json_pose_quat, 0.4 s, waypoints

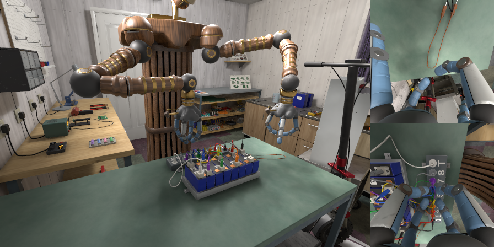R 440 -111 152, 1 0 -100, -71 71 0, 31, tips 0 -25 179, 25 0 179, 0 25 179, -25 0 179. L 594 386 146, -1 0 -100, -81 -59 1, 25, tips 0 22 163, 143 0 160, 0 -22 163, -143 0 160. Base. Camera 1189 -501 529, -84 42 -33, 45 90 1
{"right": {"position": [0.440, -0.111, 0.152], "rotation": [0.005, -0.383, 0.924, 0.000], "gripper": 0.031, "thumb": [0.000, -0.025, 0.179], "index": [0.025, 0.000, 0.179], "middle": [0.000, 0.025, 0.179], "ring": [-0.025, 0.000, 0.179]}, "left": {"position": [0.594, 0.386, 0.146], "rotation": [0.002, 0.891, -0.454, -0.002], "gripper": 0.025, "thumb": [0.000, 0.022, 0.163], "index": [0.143, 0.000, 0.160], "middle": [0.000, -0.022, 0.163], "ring": [-0.143, 0.000, 0.160]}, "base": [0.000, 0.000, 0.000]}

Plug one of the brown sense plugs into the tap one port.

{"right": {"position": [0.450, -0.132, 0.248], "rotation": [0.002, -0.384, 0.923, 0.000], "gripper": 0.030, "middle": [0.000, 0.026, 0.179]}, "left": {"position": [0.616, 0.448, 0.099], "rotation": [-0.001, 0.972, -0.235, -0.001], "thumb": [0.000, 0.022, 0.162], "index": [0.147, 0.000, 0.156], "ring": [-0.147, 0.000, 0.156]}}
